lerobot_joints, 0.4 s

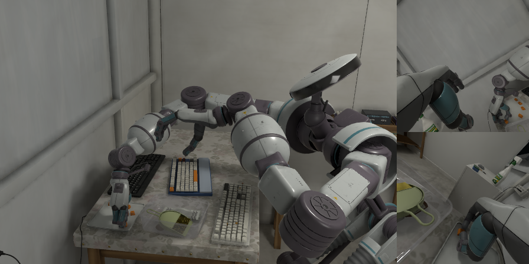R joints -48 140 67 82 125 -43 -47, 849 -139 17, 0 0 -100, 32 95 0, 1, tips 24 41 133, 27 70 136, 9 55 83. L joints 128 43 -66 132 45 -81 67, 678 -2 383, 49 -19 -85, -80 30 -52, 77, tips 21 -9 153, 30 -107 154, 6 -107 154. Torso joints 285. Base. Camera 925 1208 873, -25 -91 -34, -97 26 1
{"right_j1.pos": -47.8, "right_j2.pos": 139.5, "right_j3.pos": 67.3, "right_j4.pos": 82.2, "right_j5.pos": 124.8, "right_j6.pos": -42.8, "right_j7.pos": -46.9, "right_grip.pos": 1, "right_thumb_x.pos": 24.4, "right_thumb_y.pos": 41.5, "right_thumb_z.pos": 133.5, "right_index_x.pos": 27.4, "right_index_y.pos": 70.5, "right_index_z.pos": 135.7, "right_middle_x.pos": 8.9, "right_middle_y.pos": 54.9, "right_middle_z.pos": 83.5, "left_j1.pos": 127.6, "left_j2.pos": 42.8, "left_j3.pos": -65.6, "left_j4.pos": 132.4, "left_j5.pos": 45.0, "left_j6.pos": -80.6, "left_j7.pos": 66.8, "left_grip.pos": 65, "left_thumb_x.pos": 21.4, "left_thumb_y.pos": -9.3, "left_thumb_z.pos": 153.1, "left_index_x.pos": 29.9, "left_index_y.pos": -107.1, "left_index_z.pos": 154.4, "left_middle_x.pos": 5.6, "left_middle_y.pos": -107.2, "left_middle_z.pos": 154.4, "t1.pos": 284.7, "forward.pos": 0.0, "left.pos": 0.0, "turn_left.pos": 0.0}

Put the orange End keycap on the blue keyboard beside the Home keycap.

{"right_j1.pos": -39.0, "right_j2.pos": 127.6, "right_j3.pos": 62.1, "right_j4.pos": 97.7, "right_j5.pos": 114.4, "right_j6.pos": -37.2, "right_j7.pos": -42.5, "right_grip.pos": 0, "right_thumb_x.pos": 25.1, "right_thumb_y.pos": 47.2, "right_thumb_z.pos": 131.0, "right_index_x.pos": 28.1, "right_index_y.pos": 65.2, "right_index_z.pos": 132.8, "right_middle_x.pos": 8.9, "right_middle_y.pos": 56.0, "right_middle_z.pos": 78.1, "left_j1.pos": 127.6, "left_j2.pos": 42.8, "left_j3.pos": -65.7, "left_j4.pos": 132.4, "left_j5.pos": 44.9, "left_j6.pos": -80.6, "left_j7.pos": 66.8, "left_grip.pos": 65, "left_thumb_x.pos": 21.7, "left_thumb_y.pos": -9.0, "left_thumb_z.pos": 153.0, "left_index_x.pos": 29.8, "left_index_y.pos": -107.3, "left_index_z.pos": 154.1, "left_middle_x.pos": 5.6, "left_middle_y.pos": -107.4, "left_middle_z.pos": 154.2, "t1.pos": 284.8, "forward.pos": 0.0, "left.pos": 0.1, "turn_left.pos": 0.0}
